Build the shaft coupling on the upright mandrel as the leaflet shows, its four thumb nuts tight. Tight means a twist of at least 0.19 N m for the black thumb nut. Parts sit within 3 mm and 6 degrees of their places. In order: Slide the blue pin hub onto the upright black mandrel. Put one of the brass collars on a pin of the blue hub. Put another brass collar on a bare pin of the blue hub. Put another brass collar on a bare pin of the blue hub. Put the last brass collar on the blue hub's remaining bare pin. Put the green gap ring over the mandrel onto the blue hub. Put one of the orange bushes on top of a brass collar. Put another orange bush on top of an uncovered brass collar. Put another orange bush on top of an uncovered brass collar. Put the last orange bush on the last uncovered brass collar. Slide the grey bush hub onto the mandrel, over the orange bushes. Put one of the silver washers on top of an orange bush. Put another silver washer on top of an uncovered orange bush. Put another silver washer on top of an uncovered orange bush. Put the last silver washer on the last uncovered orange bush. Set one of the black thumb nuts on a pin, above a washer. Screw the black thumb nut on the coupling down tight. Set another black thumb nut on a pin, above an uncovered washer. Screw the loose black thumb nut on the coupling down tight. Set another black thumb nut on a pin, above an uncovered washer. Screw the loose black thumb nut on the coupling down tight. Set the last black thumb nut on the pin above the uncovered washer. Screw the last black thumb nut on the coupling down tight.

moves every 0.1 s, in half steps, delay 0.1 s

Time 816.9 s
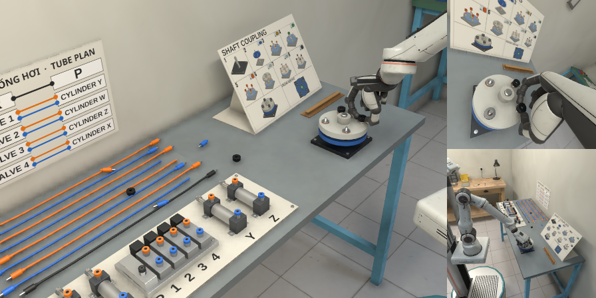C534 R604699576500600500490500600002t511549655i537581656m509563599r486559588l469557579e661566484

Rt511504497i494496497
Rt511505497i494496497
Rt510506497i495495497
R503500499500502500500
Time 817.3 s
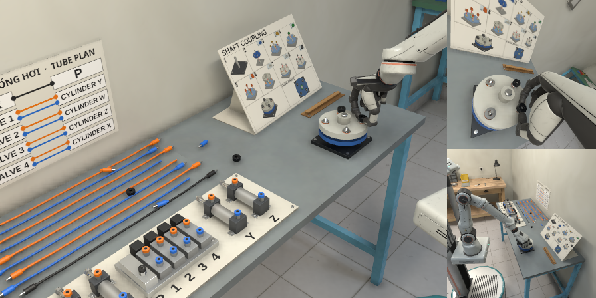C534 R604699576500600500490500600008t518545655i530584656m509563599r486559588l469557579e661567484

Rt505506498i499495498
Rt503501499i499500499
Rt503496500i499505500
Rt502496500
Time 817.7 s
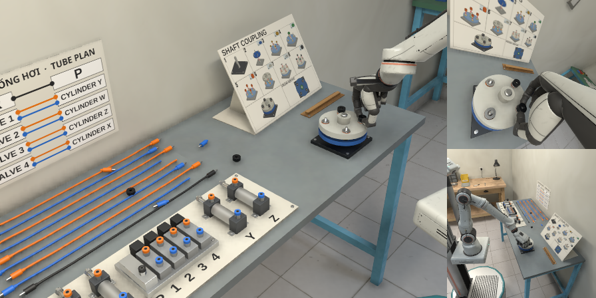C534 R604699576500600500491500600010t522543655i526586655m509563599r486559588l469557579e661567484

hold
Rt500498500
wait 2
Rt500501500i499501500m500499502r500500501
Rt500502500i499503501m500500503r500500503l500500502
Rm500500503
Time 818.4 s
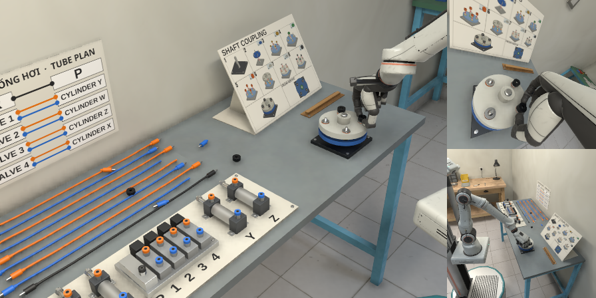C534 R604699576500600500491500600016t524539655i525590656m509563600r486559588l469557579e661567484

R500498500500496500500t500499500i499503501m500500503r500500503l500500502
R500496500500488500500r500499502l501500502
R500496500502480501500m500499502r500499502
R500496500501476503500i500501500m500499502
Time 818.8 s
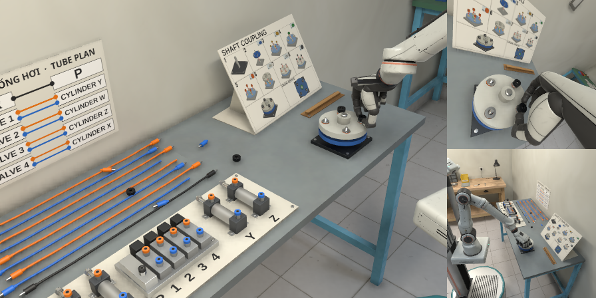C534 R603699576501600500485500599018t524539655i524594657m509563604r486559592l469557582e662566484

R498496499499476502500r500499502l501499501
R500496500500486500500
Rl500499501
Rl500499501
